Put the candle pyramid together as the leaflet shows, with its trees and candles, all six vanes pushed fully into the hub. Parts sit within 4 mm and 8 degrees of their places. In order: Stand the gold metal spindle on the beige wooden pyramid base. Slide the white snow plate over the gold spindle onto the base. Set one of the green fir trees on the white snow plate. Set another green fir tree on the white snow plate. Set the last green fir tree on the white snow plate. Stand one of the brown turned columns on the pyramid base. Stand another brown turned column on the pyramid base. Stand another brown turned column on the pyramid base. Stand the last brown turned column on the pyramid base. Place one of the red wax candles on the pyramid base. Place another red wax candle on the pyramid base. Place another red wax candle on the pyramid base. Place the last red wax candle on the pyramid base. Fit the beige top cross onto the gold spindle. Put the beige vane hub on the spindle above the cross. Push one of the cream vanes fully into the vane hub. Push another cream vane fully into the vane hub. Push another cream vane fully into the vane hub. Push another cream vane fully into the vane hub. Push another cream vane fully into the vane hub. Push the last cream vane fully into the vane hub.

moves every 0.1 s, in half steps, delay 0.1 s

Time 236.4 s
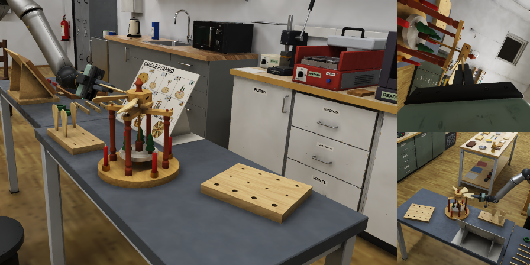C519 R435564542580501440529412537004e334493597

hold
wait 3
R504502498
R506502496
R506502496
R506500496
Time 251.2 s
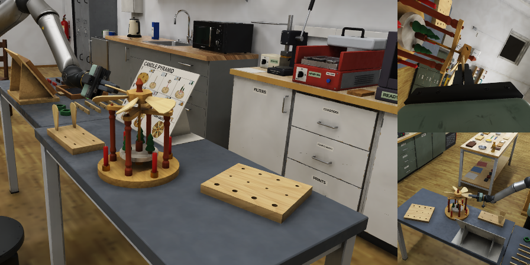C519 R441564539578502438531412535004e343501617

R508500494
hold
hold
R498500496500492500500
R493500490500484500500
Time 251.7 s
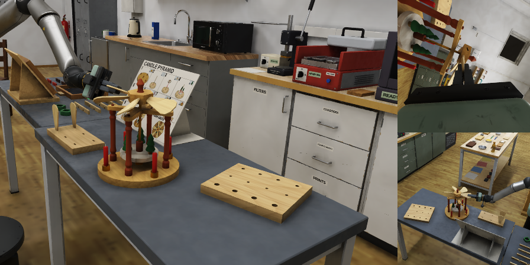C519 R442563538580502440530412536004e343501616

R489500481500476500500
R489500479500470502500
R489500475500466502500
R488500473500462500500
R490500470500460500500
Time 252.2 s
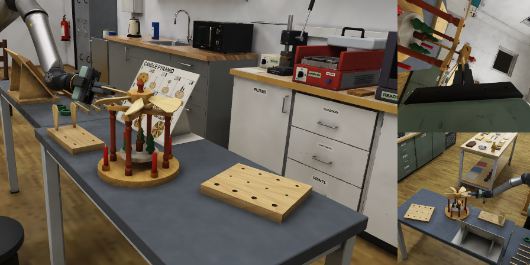C519 R439563532593503465519412543004e340499600

R490500468500462500500
R494500468500462500500
R498500468500460500500
R498500468500462500500
R500500468500462500500
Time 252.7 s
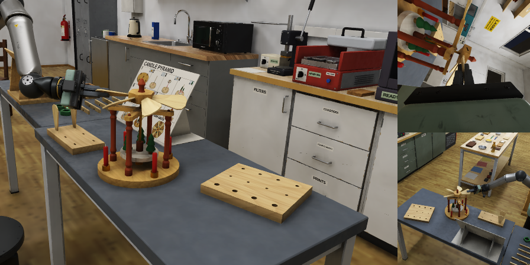C519 R437563524600503497504412547004e338504585

R504500468500462500500
R504500468500462500500
R504500472500466498500
R507500476500470498500
R507500482500478500500
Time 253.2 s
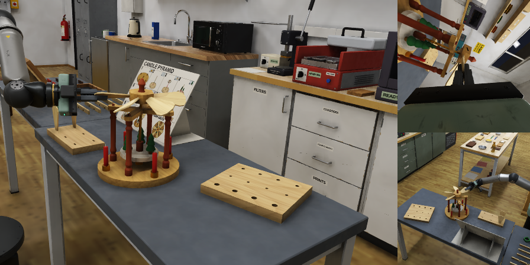C519 R438563516595503531487412545004e338520567

R503500488500486500500
R502500496500492500500
hold
R500500500
hold
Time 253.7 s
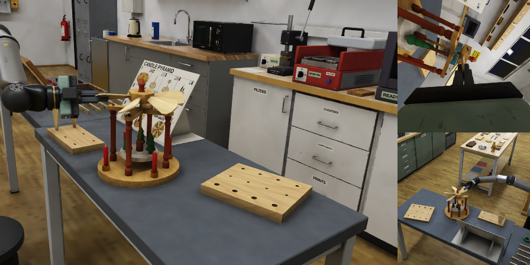C519 R439564514591503541483412544004e337531560

R500500500500500500533
hold
hold
hold
hold
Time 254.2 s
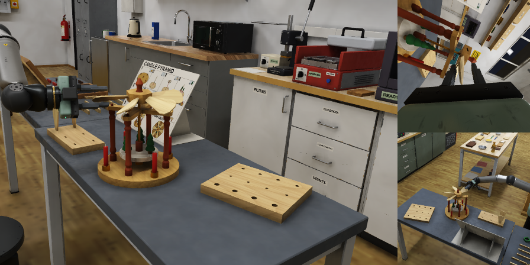C519 R439564514591503541483412544037e337531560

hold
R498500498
R479500489
R457498482
R441498485500500502500
R434500498498496506500
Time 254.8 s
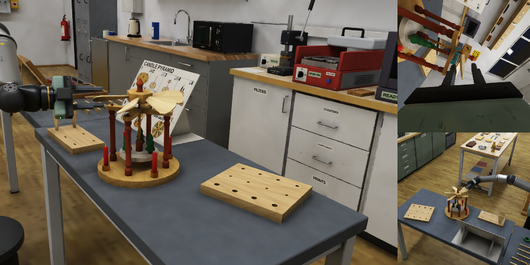C519 R433563511591503541483412544037e335526559

R437504525493490516500
R443508551489486527494
R452512571488484531500
R454514575486484533500
R458514580484486535500
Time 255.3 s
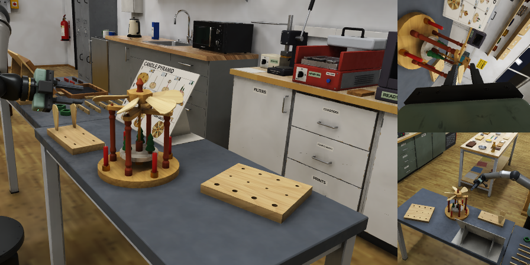C519 R417566522584524548496413550031e335510571

R461512584482488535500
R461514586480492535500
R461516586480494535500
R463516588480496535500
R465518588480498535500
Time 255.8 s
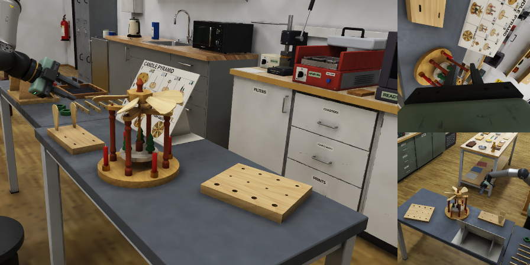C519 R406569545568557547518425564031e333493594

R465518588478500533500
R467518586478502533500
R467516584480506535500
R468518582480508535500
R470518580480510533500
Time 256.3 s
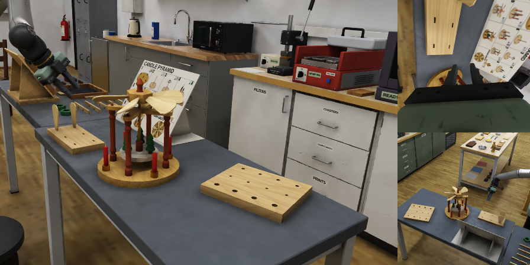C519 R396574569547582532541448575031e325482620

R470520578480514531500
R472520576482516531500
R472520576484516533500
R474522572486518533500
R476524567486520531500
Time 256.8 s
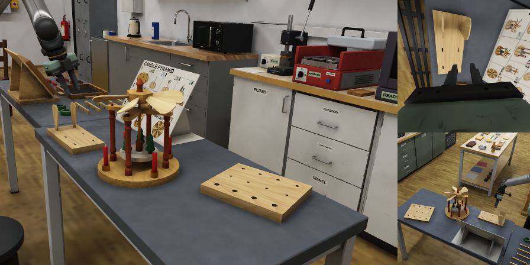C519 R388579590523597512563476574031e319482643

R475530563488520529500
R477536559489518527500
R482538543493514520500
R491536527497508512500
R497524512
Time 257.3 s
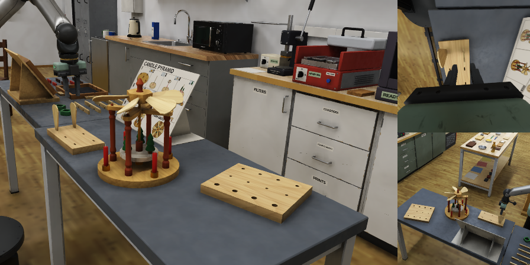C519 R382588604501600500577499564031e321491659

hold
hold
hold
hold
R500514500
R500530500
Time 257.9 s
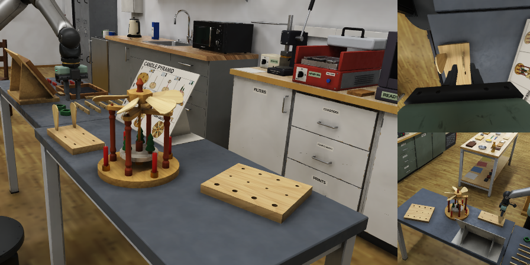C519 R382591605500600500577500564031e322492659

R498542500
R498544500
R500540500
R500530500
R500516500
